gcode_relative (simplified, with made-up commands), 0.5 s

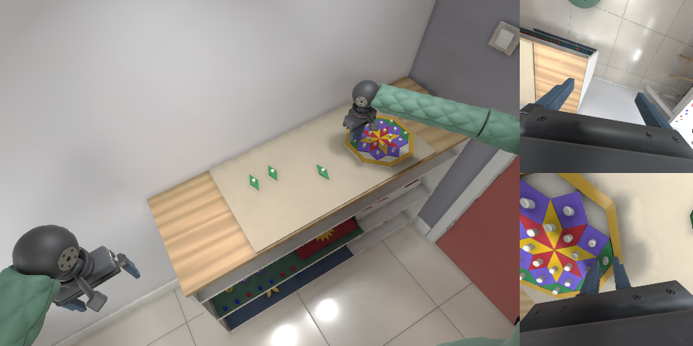R 775 -502 59, 0 0 -100, 5 100 0, 23. L 626 396 324, 0 0 -100, 0 100 0, 110. Base. Camera 264 186 990, 51 -26 -82, -55 -83 -8

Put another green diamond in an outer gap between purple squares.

T1 G91 G1 X-14.7 Y91.9 Z11.1 A-0.1 B0.0 C-2.8 S22.8
T2 G91 G1 X0.0 Y0.2 Z-0.1
